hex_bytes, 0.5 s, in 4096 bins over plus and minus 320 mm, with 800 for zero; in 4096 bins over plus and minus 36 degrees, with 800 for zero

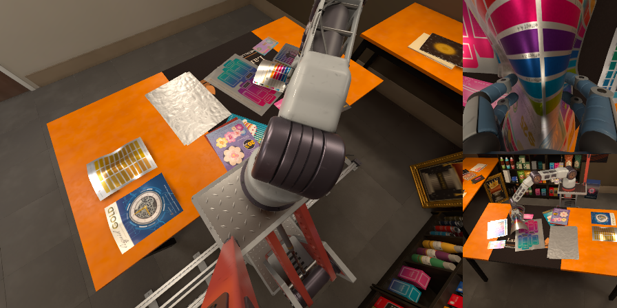R 370 675 782, 0 100 0, 57 0 82, 74, tips 18 -44 147, 18 46 146, -18 45 147, -18 -47 147. Base. Camera 725, 0 92 40, 100 0 0

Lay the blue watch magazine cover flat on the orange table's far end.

80080071A800800800724800800800800800800800800800800800800800800800
